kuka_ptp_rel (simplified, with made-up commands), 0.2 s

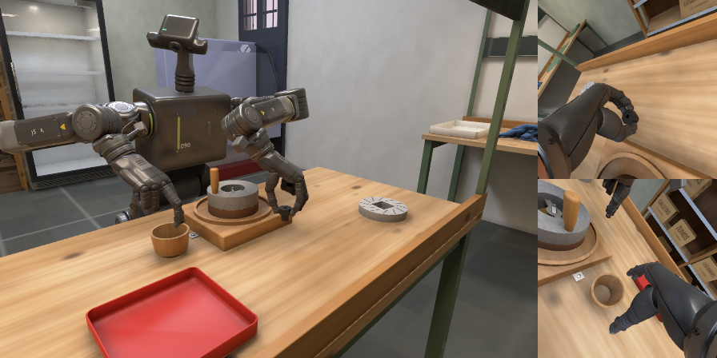R joints 72 85 -51 126 85 -64 15, 430 -311 98, 0 0 -100, 89 45 0, 96, tips 15 -12 123, 24 105 124, 6 105 125, -10 40 66, -22 39 59. L joints 109 -6 -97 68 67 -100 109, 578 -63 88, 0 0 -100, -79 -61 0, 23, tips 16 -28 124, 24 -65 125, 6 -66 126, -10 -43 56, -22 -42 51. Torso joints 179. Base. Camera 1059 -586 394, -68 66 -31, 70 72 1

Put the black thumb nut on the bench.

R: PTP_REL {A1 0.06, A2 0.03, A3 0.03, A4 0.04, A5 0.04, A6 -0.03, A7 0.02}
L: PTP_REL {A1 -3.91, A2 -0.70, A3 0.02, A4 -4.03, A5 -3.89, A6 2.57, A7 -2.26}
L: GRIP(7.8)
